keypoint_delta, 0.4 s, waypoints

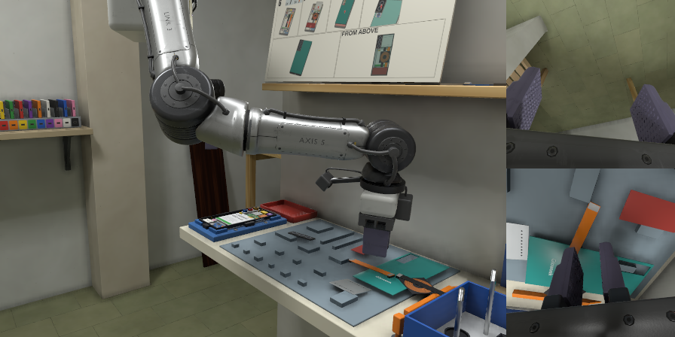R 211 267 656, 1 100 10, 40 -9 91, 21. L -138 199 1356, 0 100 0, -11 0 99, 94. Base. Camera 314, 0 21 98, 100 -1 0

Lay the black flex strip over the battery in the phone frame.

R562505425477498501502504484 L500500500 B500500500
